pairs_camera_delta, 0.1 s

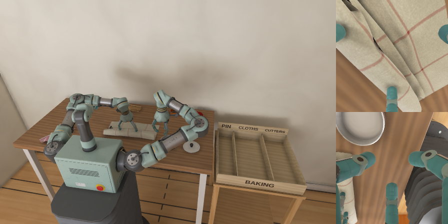R -34 115 1343, 2 84 55, -51 48 -72, 49, tips 0 -32 146, 28 16 147, -28 16 146. L -289 102 1599, 6 67 74, 16 -74 65, 125, tips 0 70 146, 61 -35 147, -61 -35 147. Base. Camera 1880, -2 -83 -55

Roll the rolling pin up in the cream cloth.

R: position x=+0 y=+0 z=+0 thumb thumb_x=+0 thumb_y=+0 thumb_z=+0 index index_x=+0 index_y=+0 index_z=+0 middle middle_x=+0 middle_y=+0 middle_z=+0 | L: position x=+3 y=-5 z=+11 rotation rx=+0.3 ry=+0.0 rz=+0.0 grip=-1 thumb thumb_x=+0 thumb_y=+0 thumb_z=+0 index index_x=-1 index_y=+0 index_z=+0 middle middle_x=+0 middle_y=+0 middle_z=+0 | base forward=+0 left=+0 turn_left=+0.0
